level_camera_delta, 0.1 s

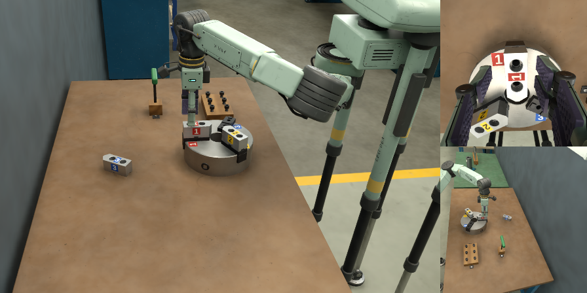R -51 575 1015, 0 100 0, -12 0 99, 54. Base. Camera 1544, 3 55 83, 100 -5 0

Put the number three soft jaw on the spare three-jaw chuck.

R450500483500514500500 B500500500
